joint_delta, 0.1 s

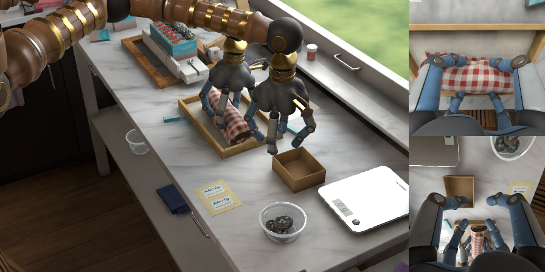R joints -45 90 96 95 91 84 -5, 728 -235 133, 0 0 -100, -71 70 1, 68, tips 0 -44 179, 44 0 179, 0 43 179, -44 0 179. L joints 21 81 -98 80 -92 84 15, 724 31 41, -11 0 -99, 71 -70 -7, 84, tips 0 51 180, 50 5 179, -4 -52 179, -53 -5 180. Torso joints 393. Base. Camera 133 -1141 965, 32 73 -61, 90 -43 -4

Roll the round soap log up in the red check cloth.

R500500500500500500500499t500500499i500500500m500500500r500500500 L496493508486520525489485t500497499i498496499m504502499r505505499 B500500500
